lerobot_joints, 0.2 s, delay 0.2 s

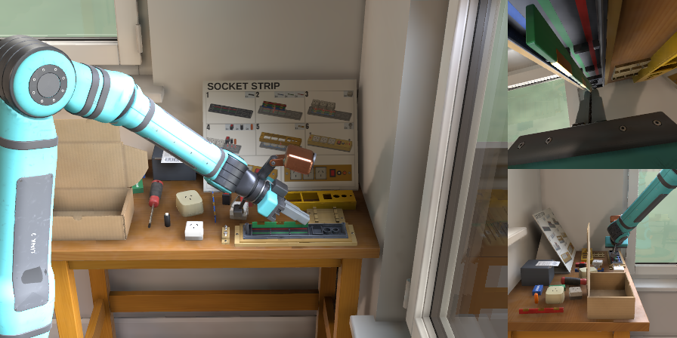R joints 6 6 127 -89 34 118, 724 -193 55, 54 -62 -57, 76 65 0, 2. Base. Camera -410 -989 918, 68 57 -47, 64 -77 0
{"j1.pos": 5.7, "j2.pos": 6.4, "j3.pos": 126.6, "j4.pos": -89.3, "j5.pos": 34.3, "j6.pos": 117.7, "grip.pos": 1, "forward.pos": 0.0, "left.pos": 0.0, "turn_left.pos": 0.0}

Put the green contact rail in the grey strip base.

{"j1.pos": 5.8, "j2.pos": 7.1, "j3.pos": 127.0, "j4.pos": -90.9, "j5.pos": 34.2, "j6.pos": 119.6, "grip.pos": 0, "forward.pos": 0.0, "left.pos": 0.1, "turn_left.pos": 0.0}
